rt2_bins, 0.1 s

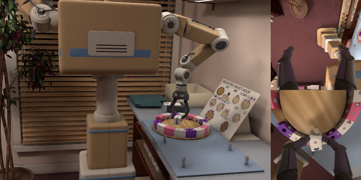R 137 -420 877, 1 0 -100, -66 -75 0, 28, tips 0 -23 145, 0 22 145. L 297 279 1289, 0 0 -100, 0 -100 0, 126, tips 0 75 146, 0 -74 147. Base. Camera -1326 162 1390, 95 -21 -23, -21 -98 4

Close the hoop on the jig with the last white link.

0 148 138 128 127 128 134 228 128 128 128 128 128 128 128 128 128 128 128 128 0 128 128 128 128 128 128 128 128 128
